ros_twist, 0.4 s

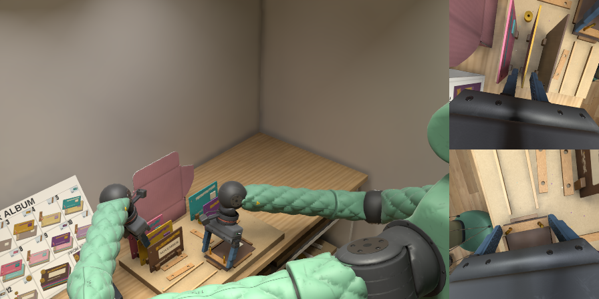R 659 274 875, -10 33 -94, 96 29 1, 95. L 779 469 938, 10 -32 -94, -95 -30 0, 26. Camera -368 818 1942, 75 -42 -51, -50 -87 -2

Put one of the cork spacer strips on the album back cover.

right_twist: {linear: {x: 0.001, y: 0.001, z: -0.017}, angular: {x: 0.00, y: 0.00, z: 0.00}}
right_gripper: {position: 0.085}
left_twist: {linear: {x: 0.000, y: 0.000, z: 0.000}, angular: {x: 0.00, y: 0.00, z: 0.00}}
left_gripper: {position: 0.026}
